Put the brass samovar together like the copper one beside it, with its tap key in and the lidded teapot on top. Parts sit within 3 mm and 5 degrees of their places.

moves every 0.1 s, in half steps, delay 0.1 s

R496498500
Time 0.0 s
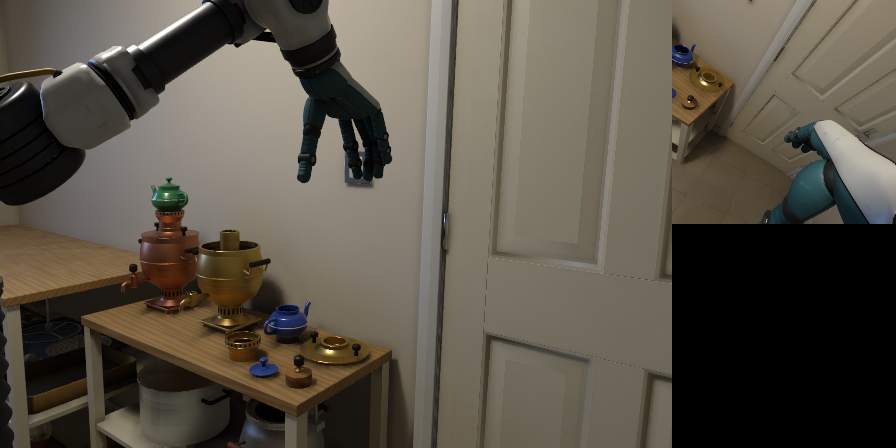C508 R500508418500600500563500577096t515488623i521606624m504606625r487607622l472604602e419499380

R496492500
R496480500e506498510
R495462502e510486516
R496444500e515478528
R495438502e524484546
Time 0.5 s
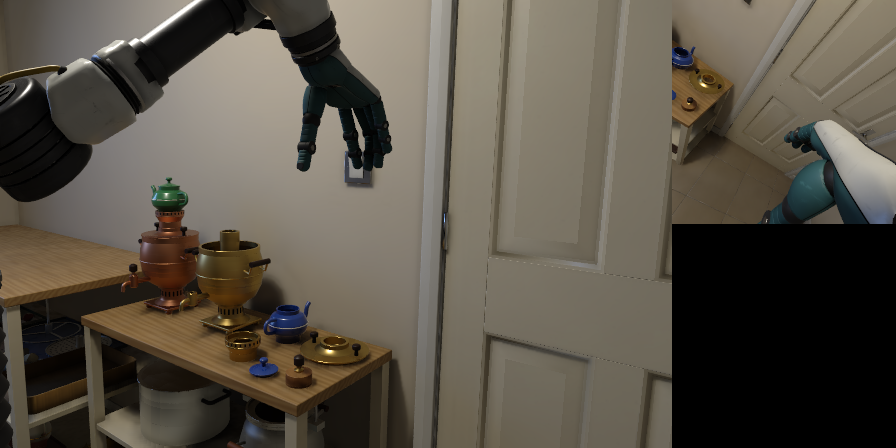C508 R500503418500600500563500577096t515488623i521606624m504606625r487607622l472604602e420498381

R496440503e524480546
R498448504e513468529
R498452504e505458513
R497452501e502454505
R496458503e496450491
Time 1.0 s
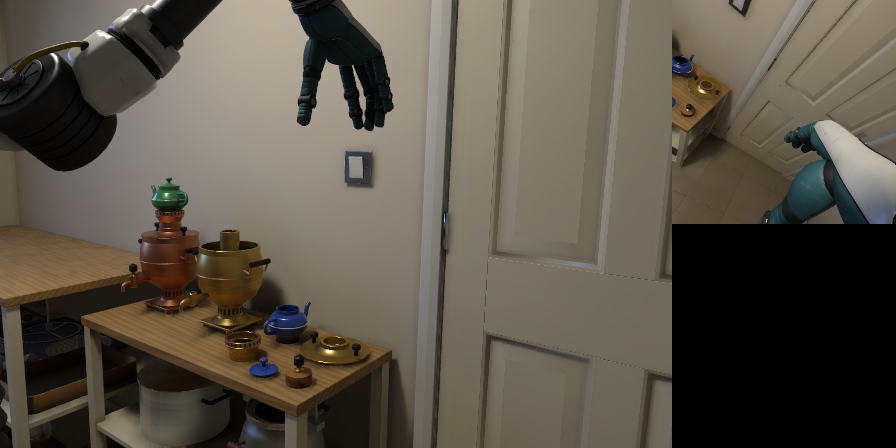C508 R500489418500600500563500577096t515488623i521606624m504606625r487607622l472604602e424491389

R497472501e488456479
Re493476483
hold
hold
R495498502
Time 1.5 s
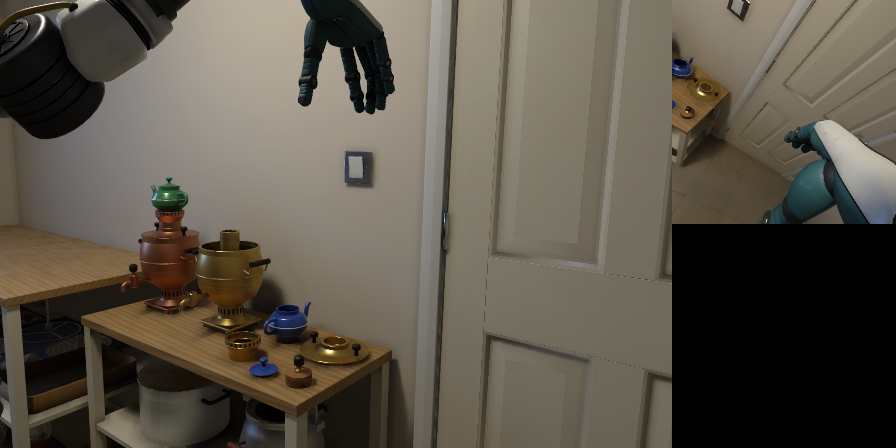C508 R500485418500600500563500577096t515488623i521606624m504606625r487607622l472604602e423483386

hold
hold
B501497505
B503492516
B506486529
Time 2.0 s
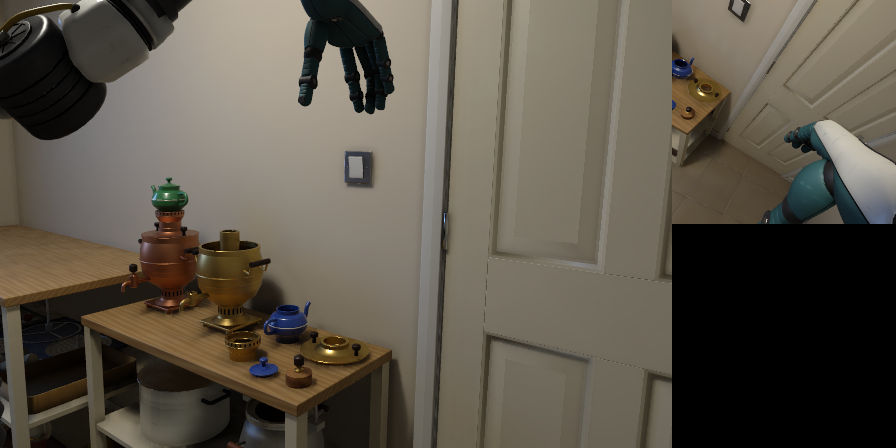C508 R500485419500600500563500578096t515488623i521606624m504606625r487607622l472604602e423483386

B509479542
B512473554
B515468564
B517465572
B518463577
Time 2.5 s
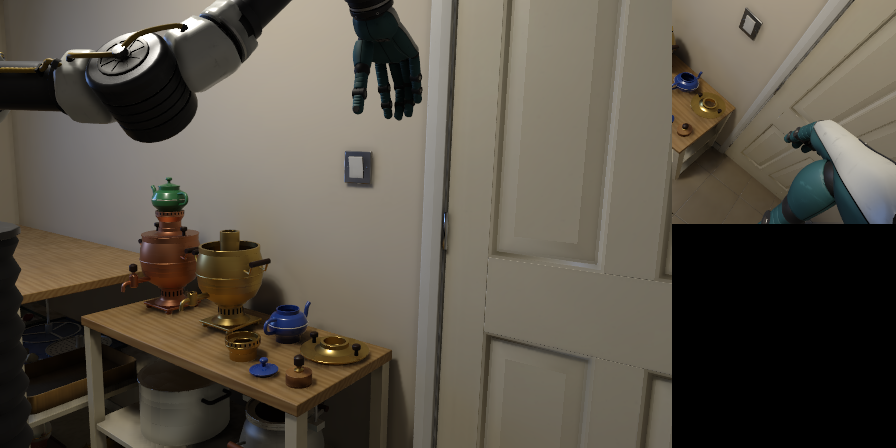C508 R517485450500600500548500588096t515488623i521606624m504606625r487607622l472604602e444483402

B518462580
B519461580
B518462577
B517465573
B515468567
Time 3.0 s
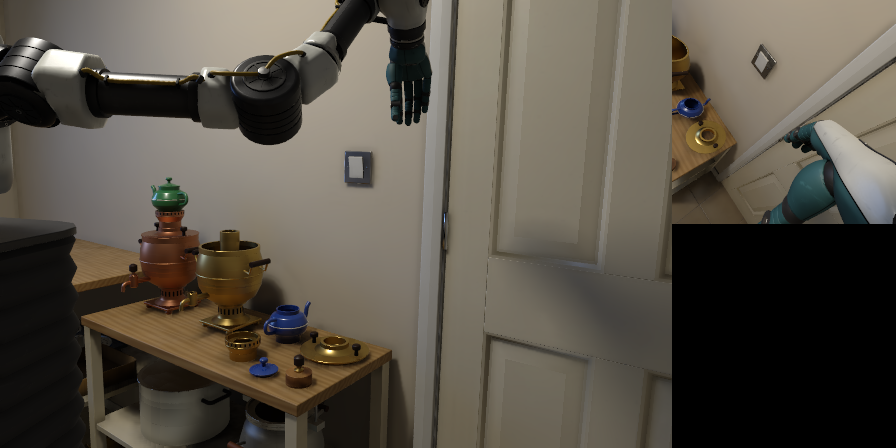C508 R531485503500600500521500598096t515488623i521606624m504606625r487607622l472604602e474483437

B513473556
B510478545
B507484532
B504491519
hold
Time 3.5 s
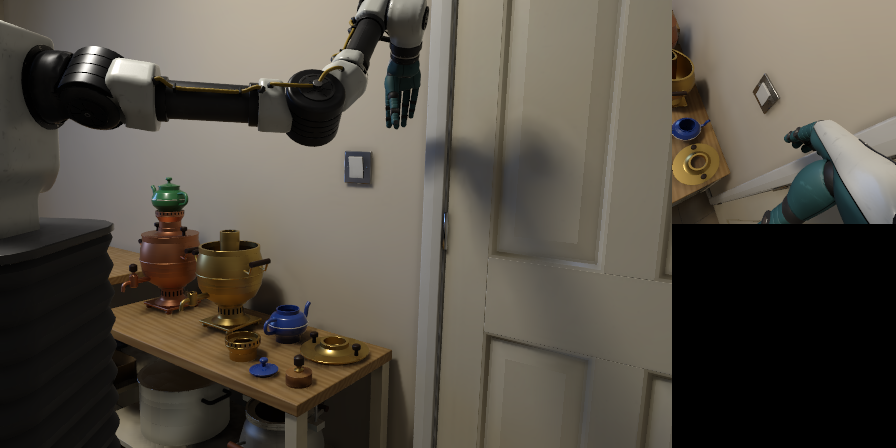C508 R532485538500600500504500600096t515488623i521606624m504606625r487607622l472604602e488483464

hold
hold
hold
hold
hold
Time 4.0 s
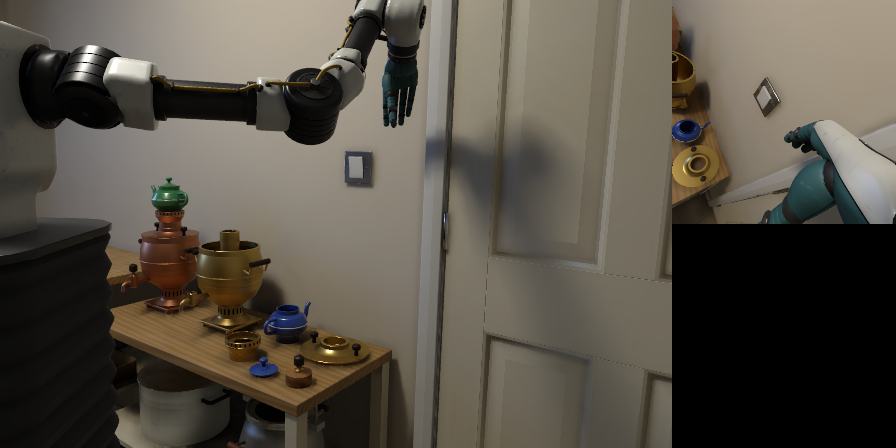C508 R531485538500600500504500600096t515488623i521606624m504606625r487607622l472604602e489483466

hold
hold
hold
hold
hold
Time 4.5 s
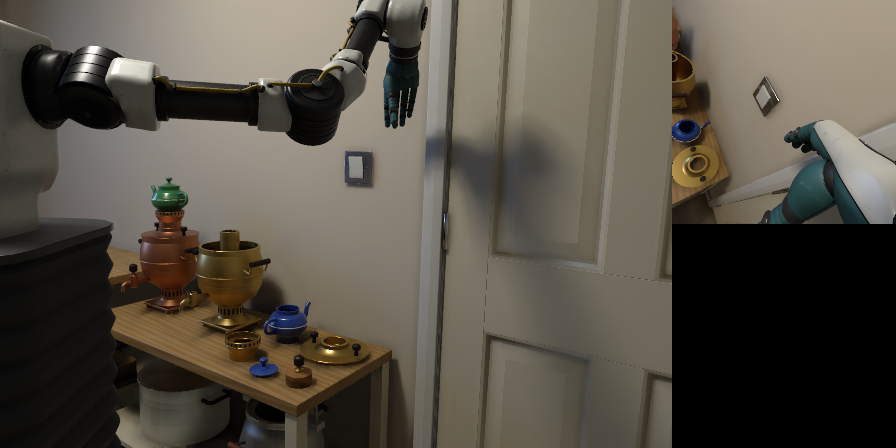C508 R531485538500600500504500600096t515488623i521606624m504606625r487607622l472604602e489483466

hold
Ri501500500r500495501
Rm501500500r500472499l501485506
Ri502500500m502500500r501440477l505454502
Rr502443452l507438477
Rr506470449l506455454
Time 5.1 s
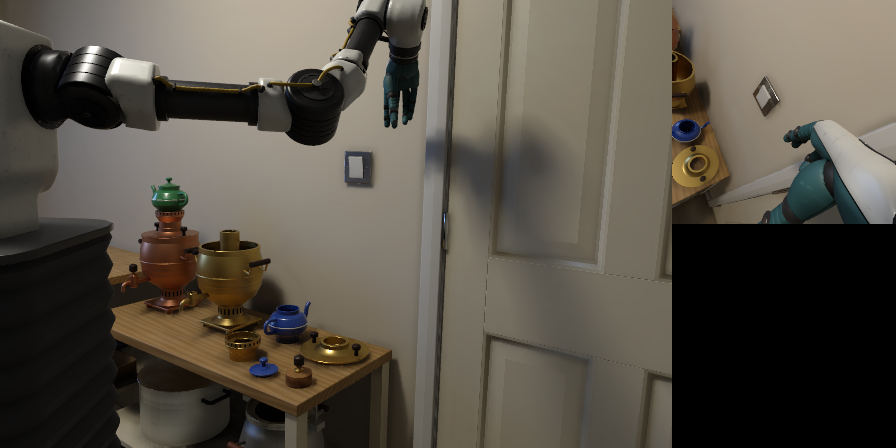C508 R531485538500600500504500600096t515488623i523605624m505606625r485556609l472568608e489483466

Rr502494471l504484459
Rr500500490
Rr500500497l501500495
Rl501501498
R495504502498498499500
R492512507497492496500
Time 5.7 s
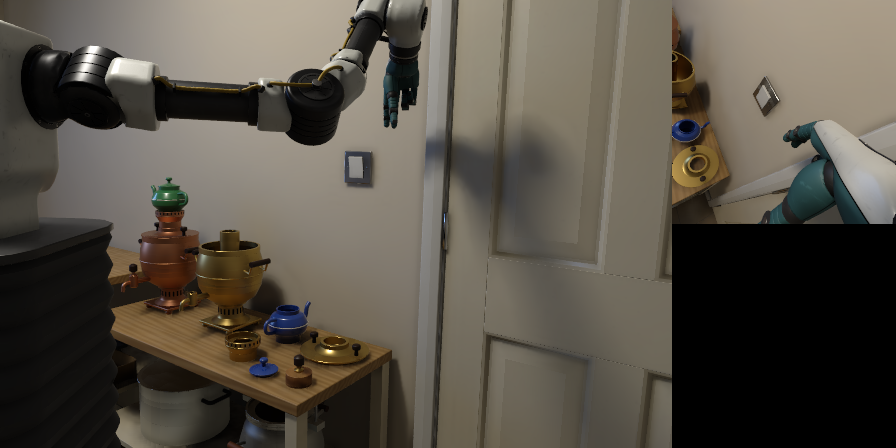C508 R531485538500600500504500600096t515488623i523606624m506606625r490540567l479538561e489483466

R486526515496486494500
R482540522496480491500
R478554527495476488500
R476568530493470487500
R471582532493462487500
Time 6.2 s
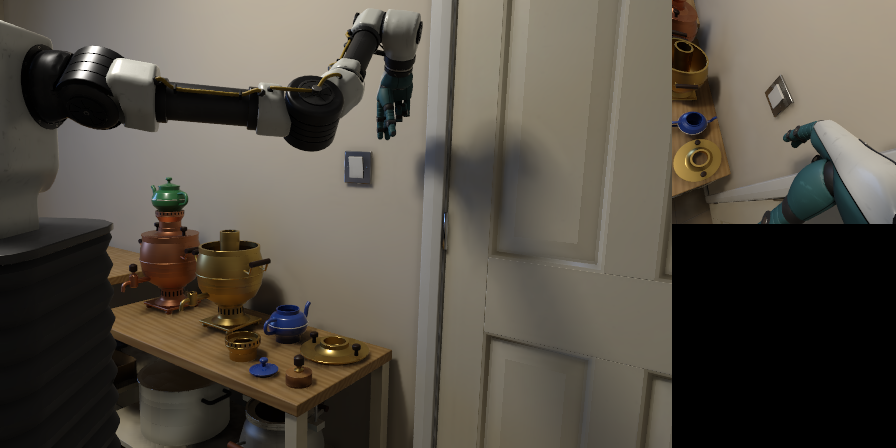C508 R529493542505600497492503600096t515488623i523606624m506606625r490540566l479539560e488486467

R465598534493458487500
R461610530492454485500
R454622524493450487500
R449632517493448487500
R446640509494448490500
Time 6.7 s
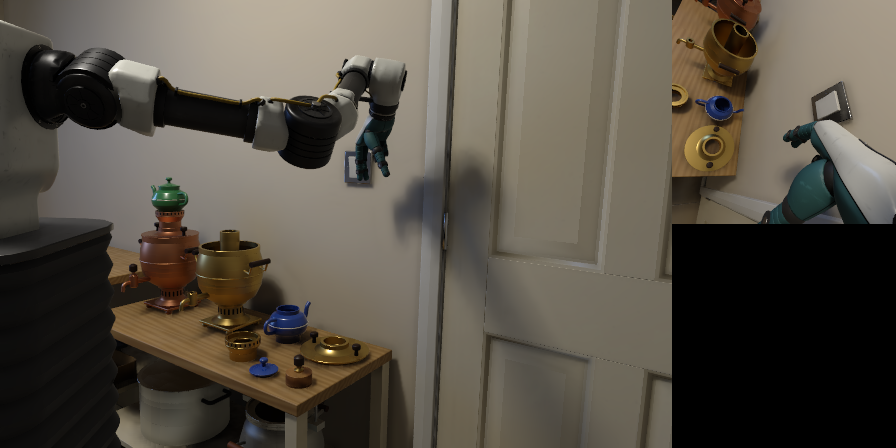C508 R522518550519598495458513590096t515488623i523606624m506606625r490540566l479539560e487494468

R443644498495446493500
R440648486497446496500
R436646475499448497500
R436642463500450500500
R434636454501452503500
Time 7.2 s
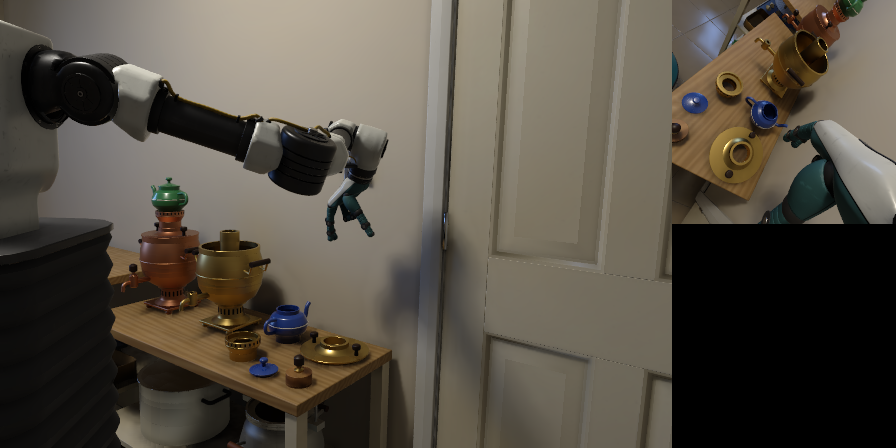C508 R508554549525597501424519562096t515488623i523606624m506606625r490540566l479539560e485505463

R435628446503456504500
R437616442503462504500
R441604439504466504500
R445592439504470506500
R450580439504472506500
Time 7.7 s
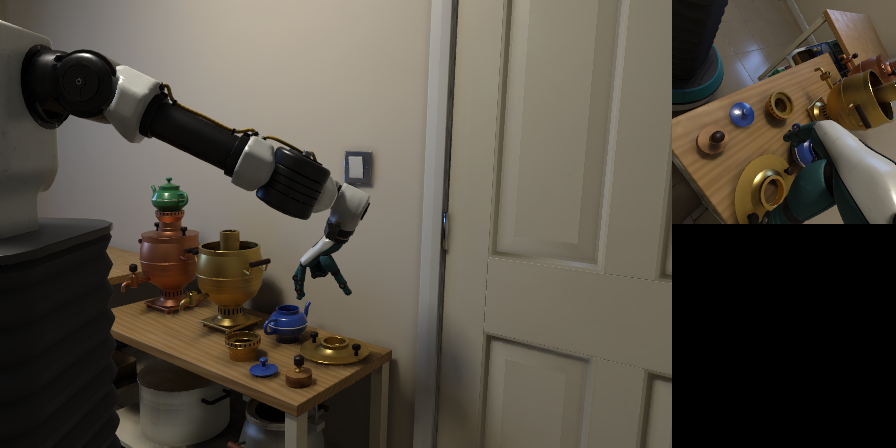C508 R493585537521597511407516532096t515488623i523606624m506606625r490540566l479539560e482514454

R455564446502478505500
R463550453503482504500
R472538462503486504500
R478526471503490504500
R487512485
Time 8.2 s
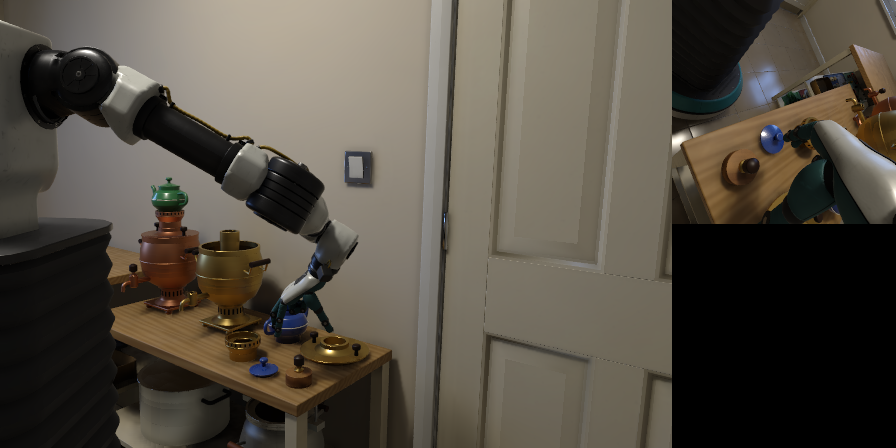C508 R483602525514597517402512514096t515488623i523606624m506606625r490540566l479539560e480518447

R492504494500498500500
hold
hold
hold
R500496500
hold
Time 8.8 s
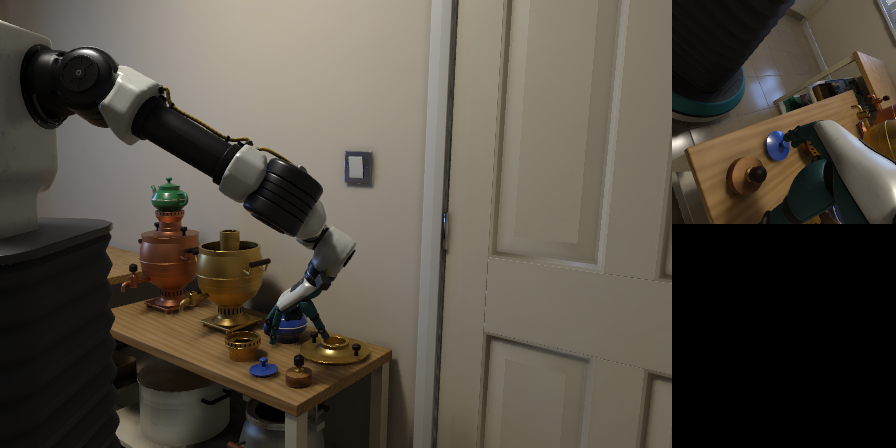C508 R482604523513597518401511512096t515488623i523606624m506606625r490540566l479539560e479519446

R498506499t500511501i500485501m500488500
R499526497
R497542496t500513501i500488500m500488500
R499548497t500512500i501489500m500488500
R498540499t500512500i501488500m500488500
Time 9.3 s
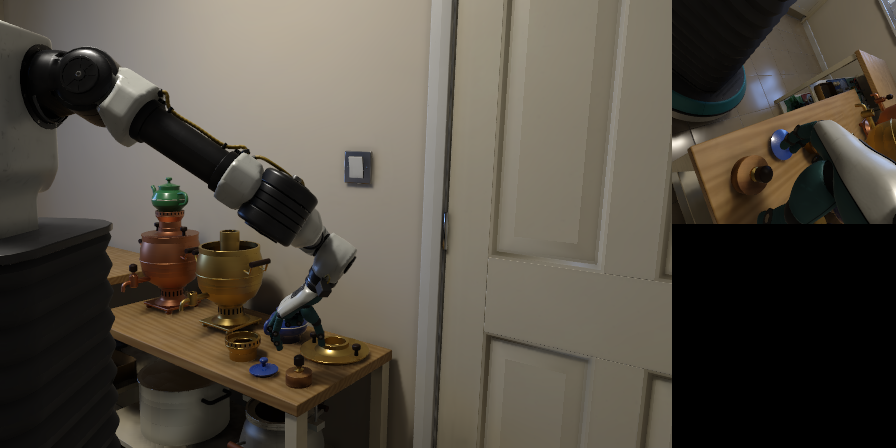C508 R482608522513597518401511512077t515500624i523590625m506594625r490540566l479539560e476524446

R497530501t500511500i500488500m500488500
R497516501t500511500i500490500m500488500
R497506501t500510500i500495500m501495500
Rt500503500i500497500m501495500
Rt500503500m500496500
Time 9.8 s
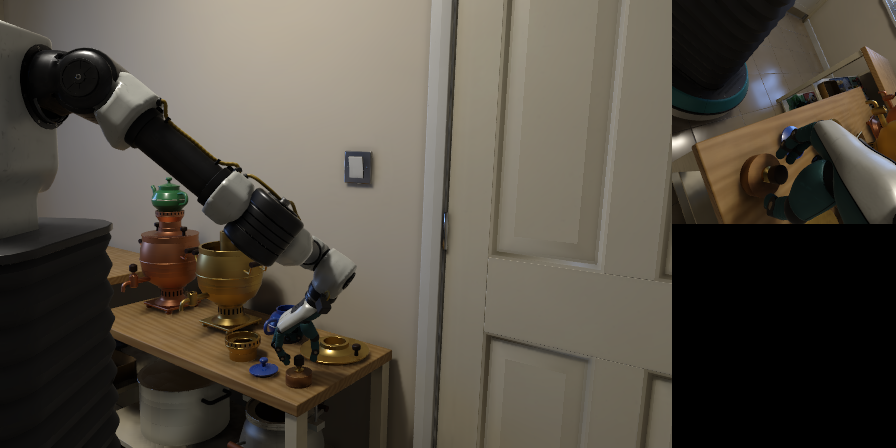C508 R482616522513597518401511512042t515518625i524574626m506576625r490540566l479539560e471531448

Ri500497500m500498500
Rt501510498i499495499m500496498r500500498l500500498
Rt500503500i500499500m500498500r500500499l500500499
R497494501t500499500i500502500m500500501
Rr500500501l500500501
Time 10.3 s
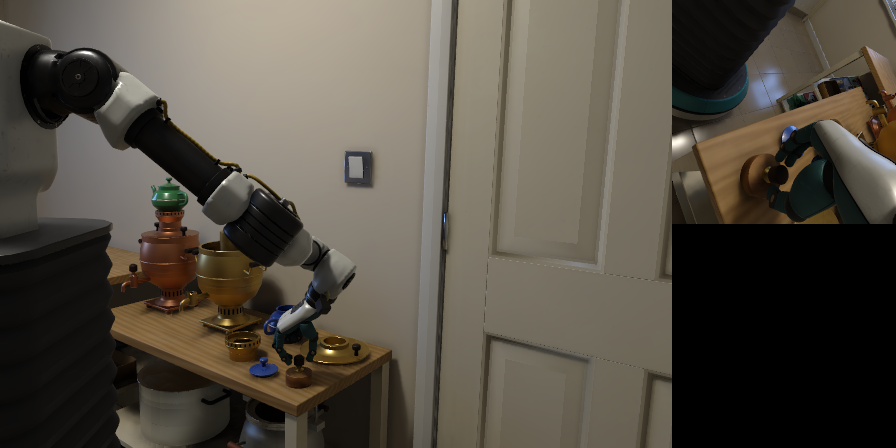C508 R482616522513597518401511512030t516525624i523569625m506571624r491540565l479539559e471531448

R496494500m500501500
hold
R498496499
hold
Rt500506500i500494500m500494500
R497500501t500504500i500496500m500496500
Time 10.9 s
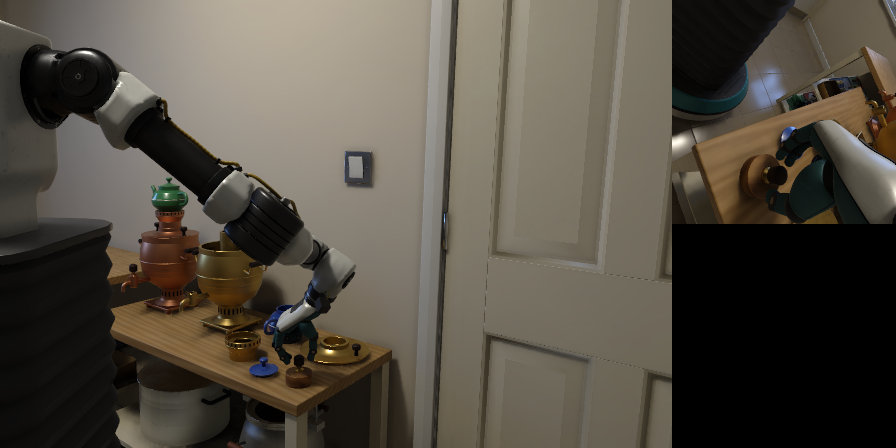C508 R482615522513597518401511512036t515521624i524572625m506572625r491540566l479539560e472530448

R499504502t500506499m500497499r499500499l500500499
Rt500503500i500496500m500495500r499500500l500499500
Rt500503500i500495500
Rt500502501i500495500m500496500
Rt500503500i500495500m500496500
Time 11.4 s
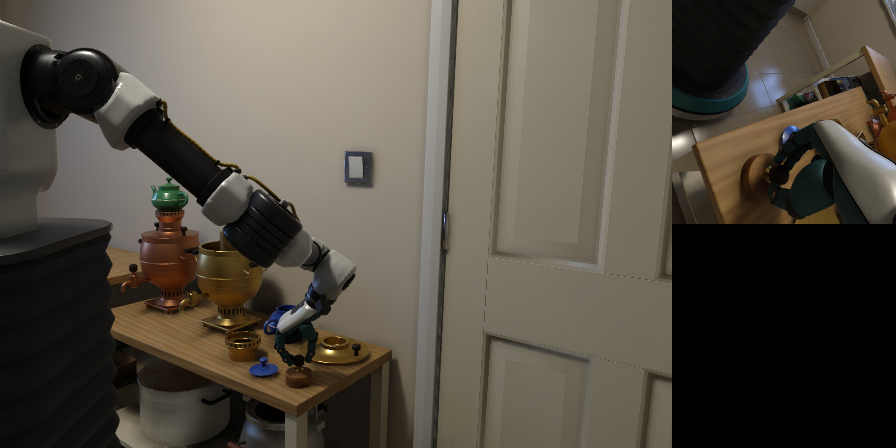C508 R482616522513597518401511512022t515528624i524565625m506565625r490540566l479539560e471531448

Rt499500500i500499500m500499500l500501500
Rt500507498i499497499m500497499r500500499l500501499
Rt501514496i499495498m499494497r500500497l501500497
Rt502517495i499493498m499493497l501501497
R498494499r500500497
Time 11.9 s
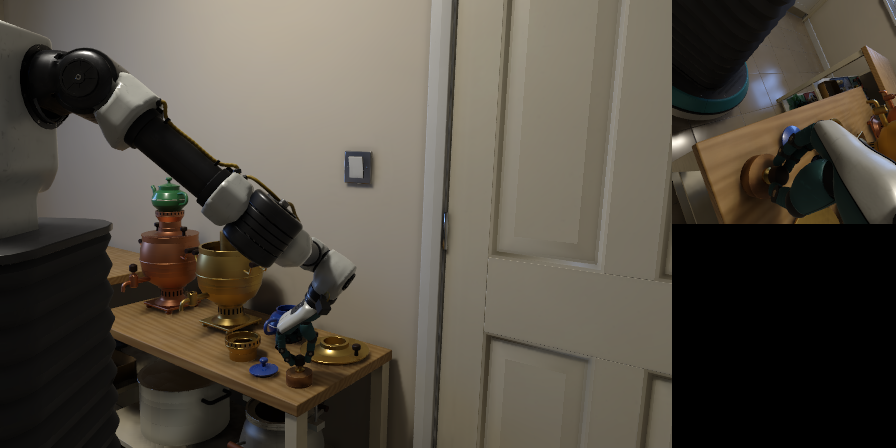C508 R482616522513597518401511512017t515530624i523562625m506562625r490540565l478539558e471531448

R498490499i499491498m500492497r500500497l501501498
R498478499i499490497m500491497l500500498
R497466501r500500497l500500498
R485456513l500500498
R463452530498498499500i498492497r500501497l500501498
